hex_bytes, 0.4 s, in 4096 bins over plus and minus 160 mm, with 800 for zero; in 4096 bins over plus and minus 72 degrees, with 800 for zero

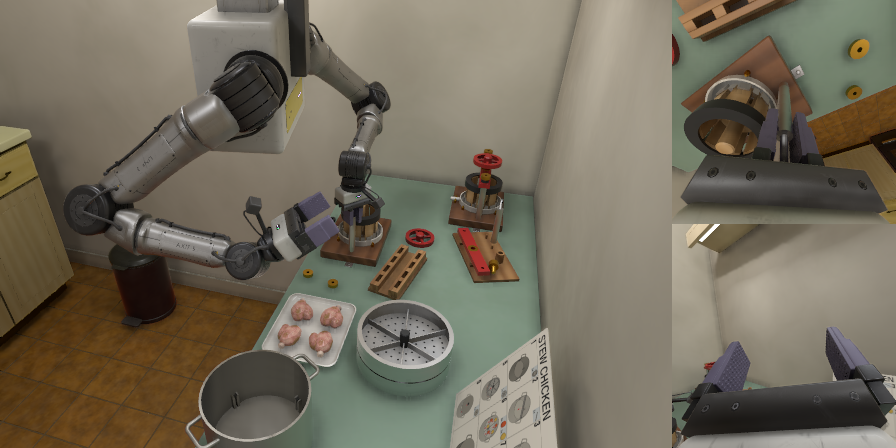R -22 500 812, 85 -49 19, 17 -9 -98, 94. L 49 787 1254, 0 100 0, -85 0 -52, 18. Base. Camera 1757, 0 54 84, 100 0 0

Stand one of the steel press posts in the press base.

8008008008008008000007FB802803802801CD9FFF800800800
